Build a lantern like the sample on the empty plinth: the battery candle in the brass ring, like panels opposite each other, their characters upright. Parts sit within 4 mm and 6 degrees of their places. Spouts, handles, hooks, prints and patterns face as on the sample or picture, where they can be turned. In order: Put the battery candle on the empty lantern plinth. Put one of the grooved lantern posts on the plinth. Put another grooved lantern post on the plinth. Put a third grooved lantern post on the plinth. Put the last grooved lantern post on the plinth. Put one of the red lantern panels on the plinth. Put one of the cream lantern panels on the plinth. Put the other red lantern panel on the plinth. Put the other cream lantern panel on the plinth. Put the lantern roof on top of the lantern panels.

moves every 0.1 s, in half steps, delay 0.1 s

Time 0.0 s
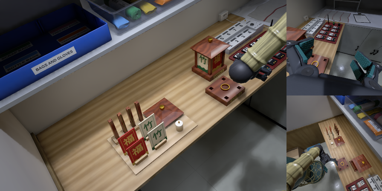C545 R594684457550552569570523432112e650568426

hold
B500500506
B500500520
R497500500 B500500538
B500500552
R495500496 B500500559
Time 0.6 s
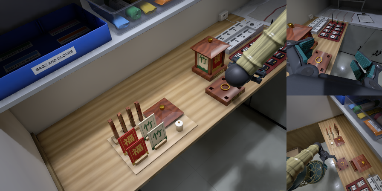C545 R587684454546552572573524436112e644568426

B500500557
B500500549
B500500534
R504500503 B500500515
hold
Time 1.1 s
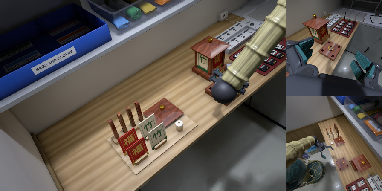C545 R563684440532552579584523451112e625568423

hold
hold
hold
hold
hold
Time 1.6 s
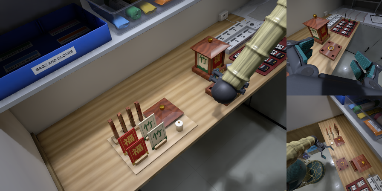C545 R563684440531552579584523451112e625568423

R499504498497502504500
R495510494494504505500
R493516490493504508500e497502504
R491520486490506512500e496502502
R487524482486508513500e498504505
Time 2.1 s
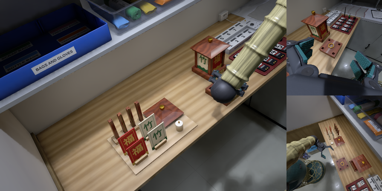C545 R562687439531557576582525448112e625568424

R482530477484512517500e499508512
R481534474480514519500e498508514
R478536468477516522500e499508516
R473536462477518525500e500508518
R468536458473522527500e498510519
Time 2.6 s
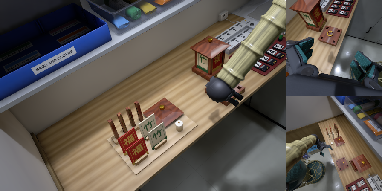C545 R557695432528574562569529434112e624570427

R461536452470526530500e499512521
R456536446468528531500e498514523
R450532438467532532500e499516525
R443528432463536534500e499516525
R437524431460540533500e498516528
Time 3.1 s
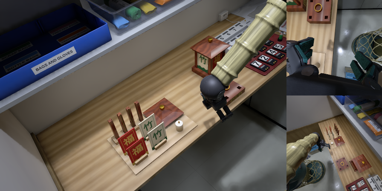C545 R546705417518593532541522412112e622573431

R434518428458542532500e497520530
R434514423457544530500e498522532
R436512418454548529500e495524536
R438508414453548527500e493526537
R439504416450550525500e494530538
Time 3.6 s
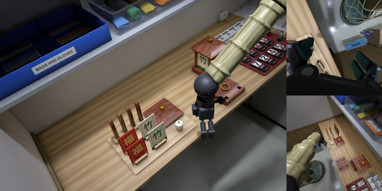C545 R528709397496600491498491400112e620578438

R440500418448552521500
R437492426447554519500
R435484436448558516500
R433478446446560513500
R432474457446562513500
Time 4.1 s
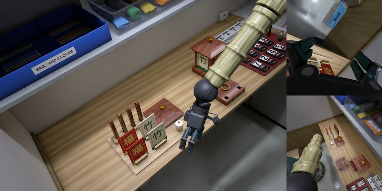C545 R511707377466584458457446427112e617586446

R434474470448560512500
R439472474452558510500
R447472477453556509500
R452474479453554508500e481526511
R456474483453552508500
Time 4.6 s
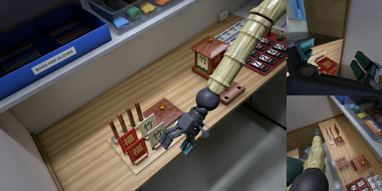C545 R495700369435559453438422488112e613594452

R461470488452550510500e478524506
R467472496452550510500e478524506
R474472502451548508500e480524505
R478474506451548508500e478526504
R482474513452546510500e478526504
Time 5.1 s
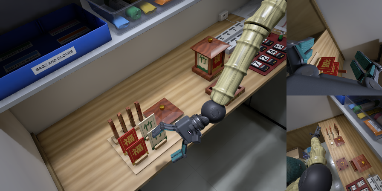C545 R485693368412535467452427549112e608600453

R486476518451544513500e478526504
R491480522450544511500e478530504
R490482534448550508500e476538510
R489488546448554503500e477546518
R490494556451554500500e481550520
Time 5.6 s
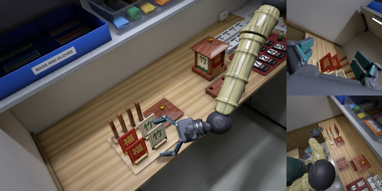C545 R482687375402519497489459591112e602608455

R497500562456554497500e485548523
R506506566461554492500e488546521
R515512564464552491500e490546520
R522518558469550491500e492542520
R528520553472548489500e490542516
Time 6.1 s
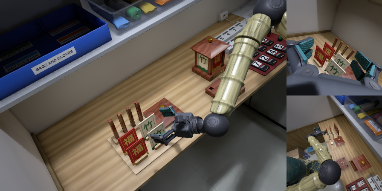C545 R483688392411531535535495594112e599621461

R534522548475546485500e492540515
R539522543477544485500e494536514
R543520537480540485500e495534512
R543518534484538486500e495534512
R543516533489536486500e495528509
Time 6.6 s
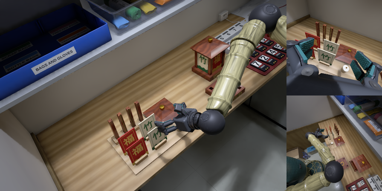C545 R492693403433549555567507574112e598631466

R541512529489532487500e497522508
R538508524492528488500e499518507
R536502523495524489500e501514506
R530504521497522490500e498518505
R526502516498518492500
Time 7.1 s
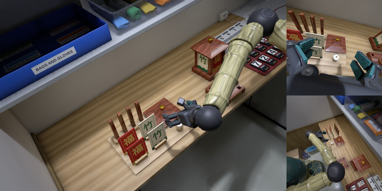C545 R504696411458561567586504550112e598637469

R522500514497516495500
R519498511498512496500
R515500508500510496500e499508503
R511500504
hold
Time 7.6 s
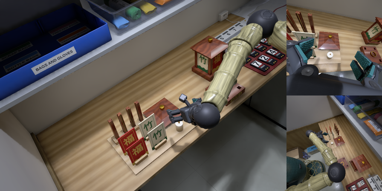C545 R509696415469564570592500540112e598640470

R502500499500502500500
hold
hold
hold
hold
hold
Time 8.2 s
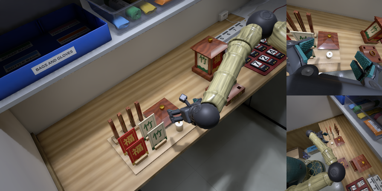C545 R510696415470564571592500539112e598640470

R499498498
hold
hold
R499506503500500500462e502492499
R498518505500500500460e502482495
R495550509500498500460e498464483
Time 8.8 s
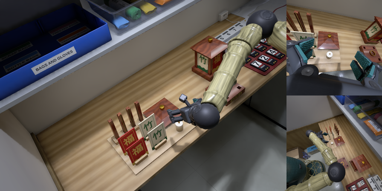C545 R509697415470564571592500539111e598639470

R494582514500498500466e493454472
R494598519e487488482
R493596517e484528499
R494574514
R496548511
